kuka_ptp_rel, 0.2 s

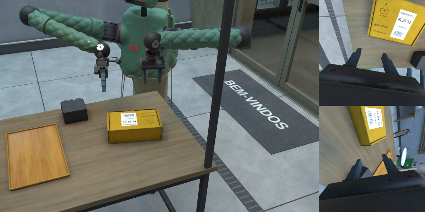R joints 120 40 -111 126 57 -57 -10, 737 -30 169, 71 28 -64, 60 24 77, 60. L joints 120 48 -102 106 111 -94 77, 725 223 235, 1 0 -100, 36 -93 0, 60. Torso joints 458. Base. Camera 2167 573 1036, -82 -18 -54, -22 97 2

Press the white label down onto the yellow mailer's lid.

R: PTP_REL {A1 0.03, A2 0.03, A3 0.04, A4 0.10, A5 -0.03, A6 -0.08, A7 0.05}
L: PTP_REL {A1 0.05, A2 0.06, A3 0.03, A4 0.12, A5 0.00, A6 -0.01, A7 0.07}
